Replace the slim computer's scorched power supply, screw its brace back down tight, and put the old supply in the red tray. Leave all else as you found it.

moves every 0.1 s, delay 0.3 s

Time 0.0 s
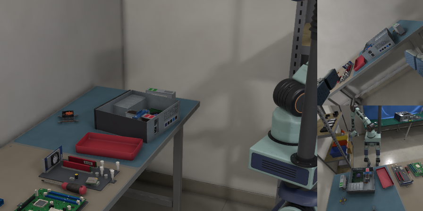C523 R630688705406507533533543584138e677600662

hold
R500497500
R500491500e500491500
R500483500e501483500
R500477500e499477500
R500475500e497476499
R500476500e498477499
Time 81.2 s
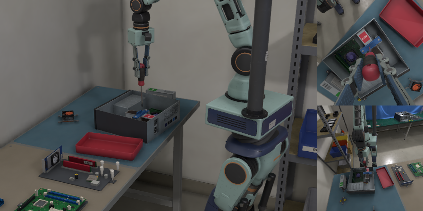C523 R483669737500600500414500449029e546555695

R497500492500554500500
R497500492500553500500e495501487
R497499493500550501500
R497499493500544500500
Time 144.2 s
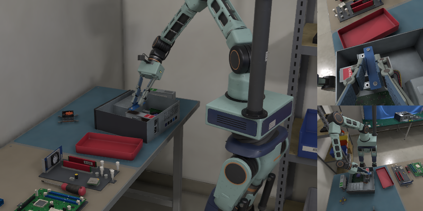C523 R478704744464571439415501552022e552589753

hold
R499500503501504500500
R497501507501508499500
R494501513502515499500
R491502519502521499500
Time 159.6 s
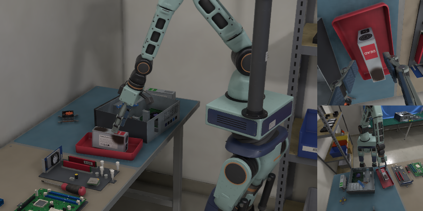C523 R461709698464593511469499405060e525566681

R517496546486541499500
R517497547486543499500
R517498547486543499500
R517499548487544498500
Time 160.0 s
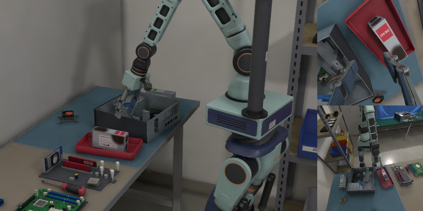C523 R467702714470595509432485428060e533562693

R517499548489544497500
R517500549490544497500
R518501551491543498500
R519503553491542497500
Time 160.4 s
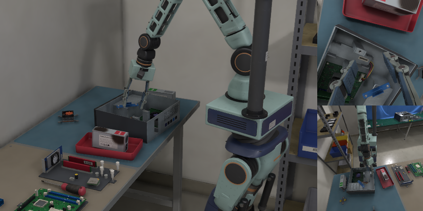C523 R475701734476597506403477488060e535563701

R520504555492542497500
R520505555494541497500
R520505554495541497500
R520505555495541497500
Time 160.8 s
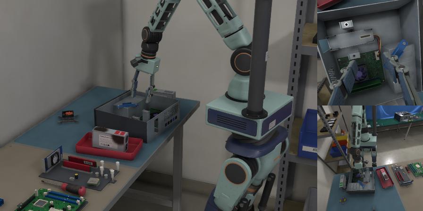C523 R483702756484599504416484552060e530567707

R520506556495541496500
R520506555496540496500
R519505552498539496500
R518505548499536497500
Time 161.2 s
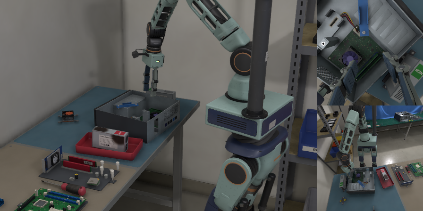C523 R492704779491600502462495592060e523577716

R514504539499529497500
R510503527500520498500
R505501514501511499500
R502500505501504500500
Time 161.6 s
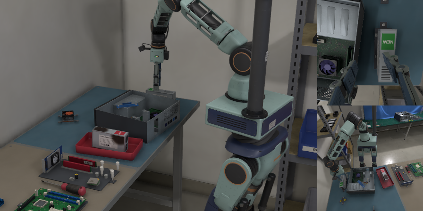C523 R500706802498600500519500598060e518591728

R500500501
hold
hold
hold
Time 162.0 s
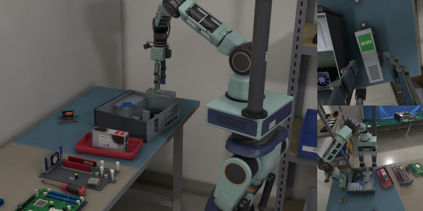C523 R503706809500600500538500593060e518597732

R503502499
R506506497
R511511495
R514515494
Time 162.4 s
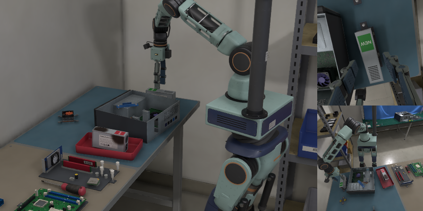C523 R503707809500600500538500593060e518597732

R513519495500501500500
R509521496
R506520497
R505515498500500500460
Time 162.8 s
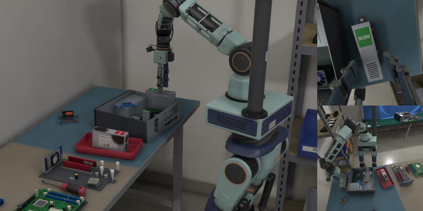C523 R507711807500600500538500593060e518596732

R502508499500500500460
R500504500500500500460
R499501500500500500460
R500500500500500500460
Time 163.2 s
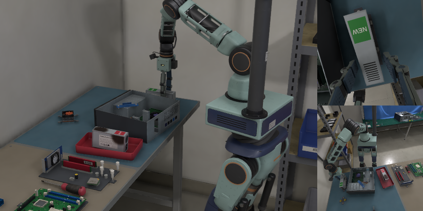C523 R510719806500600500538500592060e518599734

hold
hold
hold
hold
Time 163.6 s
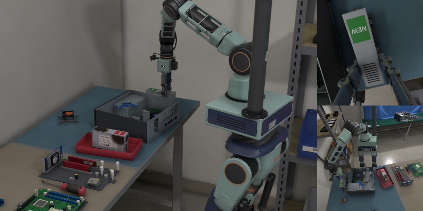C523 R510720806500600500538500592038e518599735

R500499500
R500498500
R500494500
R500490500
R500483500
R500475500
R500468501
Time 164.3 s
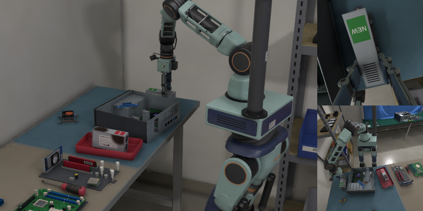C523 R510719806500600500538500592038e518599734

R500463501
R500461500
R500460500
R500464500
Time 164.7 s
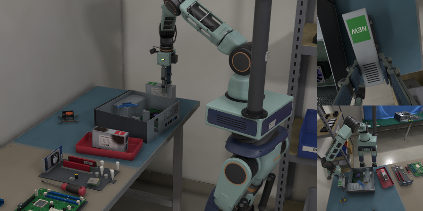C523 R510710806500600500538500592038e519594732

R500470500
R500478500
R500486500
R500494500
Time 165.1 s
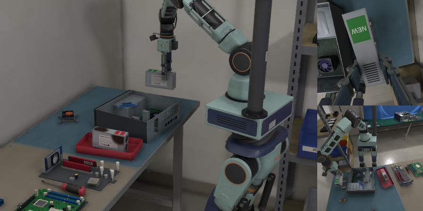C523 R510694806500600500538500592038e522586727

hold
hold
R498499496500495500500
R496499491500488500500
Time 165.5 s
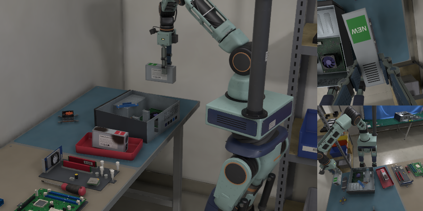C523 R510688806500600500538500592038e523584726

R491499483501478501500
R487499476501469501500
R484498469500461500500
R483498468500458500500
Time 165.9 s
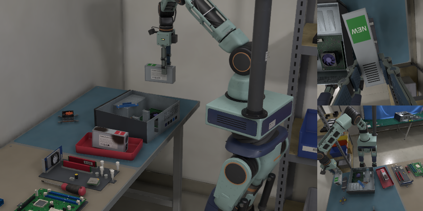C523 R509688804500600499530500595038e524583725

R482499466500456500500
R482499466500456500500
R481499465499455501500
R482499466499456501500
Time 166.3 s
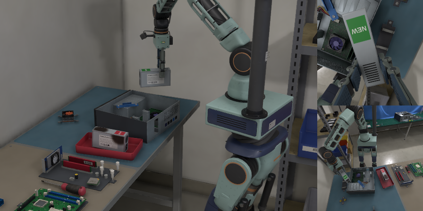C523 R503688793500600500476500597038e526576718

R483499467499456500500
R482499467500456500500e504492488
R482499466499456500500
R483499465499457500500
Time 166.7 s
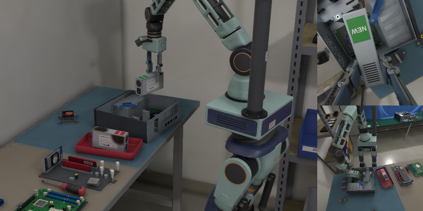C523 R495688778500600500421500562038e530570713

R483498467499457501500
R483499467499457500500
R482499467499456500500
R482500467499456500500
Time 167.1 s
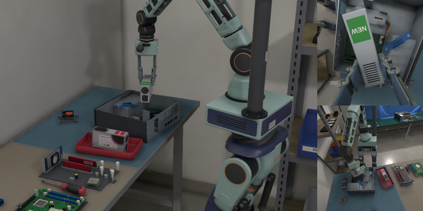C523 R487688763500600501400500500038e532566708

R485501471499462500500
R487503475499468500500
R491505483499478500500
R496504491499488500500
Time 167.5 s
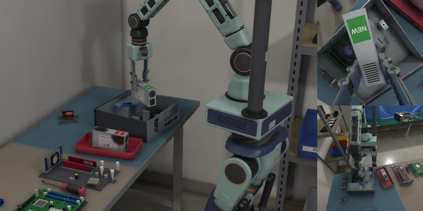C523 R479688750500600500421500439038e533565705

R499502497
R500500499500499500500
hold
hold
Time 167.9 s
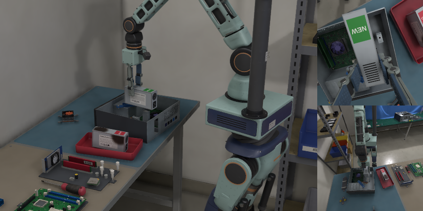C523 R475690742500600500446500416038e532565705

R501500500
R501503501
R501509501
R501515500
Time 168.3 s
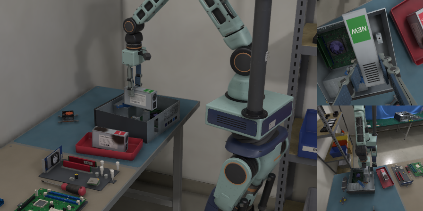C523 R475691741500600500447500415038e532565705

R501522499
R501526499
R501528500
R500528500
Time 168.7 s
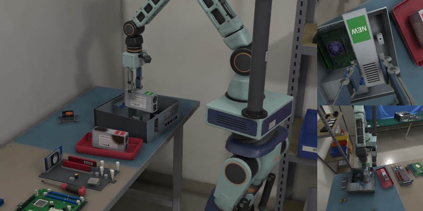C523 R475695742500600500447500415038e531567706

R500527500
R500524500
R500516500
R500509500
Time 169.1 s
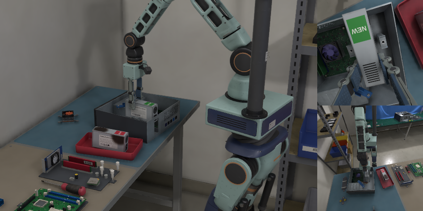C523 R476707742500600500447500415038e525572709

R500503500
hold
hold
R500501499
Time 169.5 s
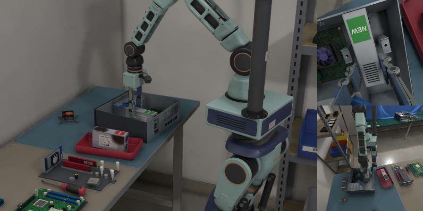C523 R476716742500600500447500415038e521577712

R500503499
R500505499
R500505499
R500504500
R500504500
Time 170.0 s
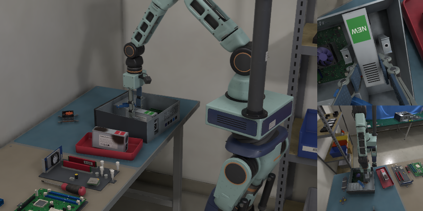C523 R476717742501600500448500415038e520578712

R500504500
R500505499
R500505499
R500506499
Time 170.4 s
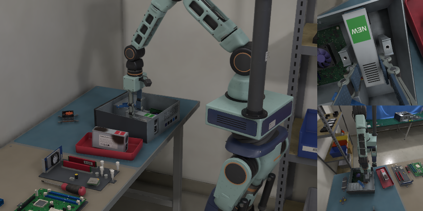C523 R476719742500600500448500415038e519579712

R501508499
R500499500
hold
hold
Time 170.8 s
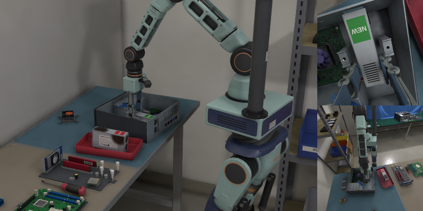C523 R476720742500600500448500415038e518580713

hold
hold
hold
R500500499500500500518
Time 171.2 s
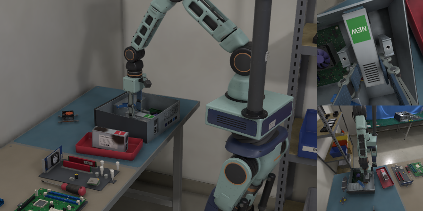C523 R476720742500600500447500415038e519580713

hold
hold
hold
hold
hold
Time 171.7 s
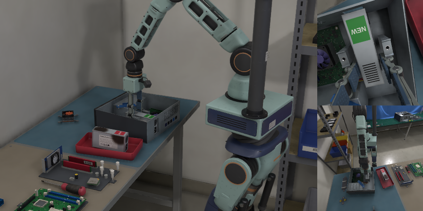C523 R475720742500600500448500415050e519580713

hold
R501498500
R501494500
R500486500
R500479501499502501500
R499474503499507502500
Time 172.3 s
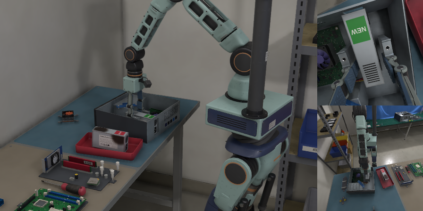C523 R476720742500600500447500415056e519579713

R499475507498513504486
R498480510497521507500
R498488512495529509500
R498494513493534509500
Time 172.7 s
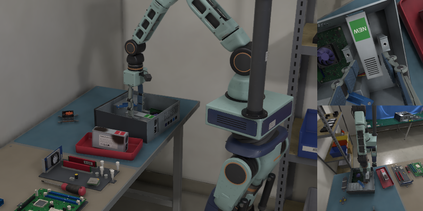C523 R476712742499600499444499417056e523574711

R497497513491536510500
R497497513490538510500
R498497513488537510500
R498497513486536510500
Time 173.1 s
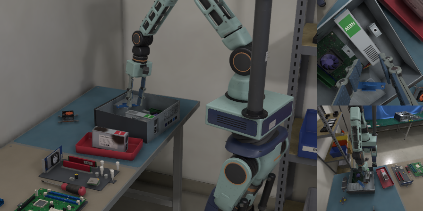C523 R475706747486599496417486446042e530570714

R497498514484535509500
R497498515482535509500
R497499515482533509500
R497500516480534508500
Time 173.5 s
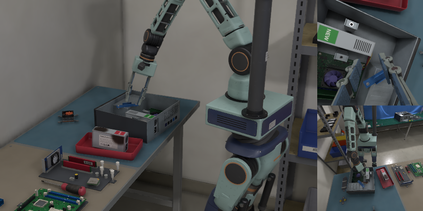C523 R474704752468594492405468501042e537570722

R497500517478533508500
R496499517476531508500
R497499517476530507500
R497499515477527506500
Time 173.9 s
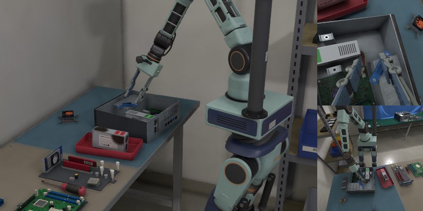C523 R472704759451586488425465557042e544572732

R498500513479522505500
R499500509485515504500
R499500506491509502500
R499500502496504501500
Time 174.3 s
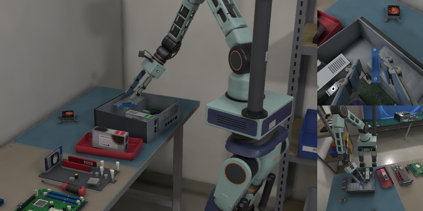C523 R471704766436576485462486591042e549578741

R500500501
hold
hold
R498503499
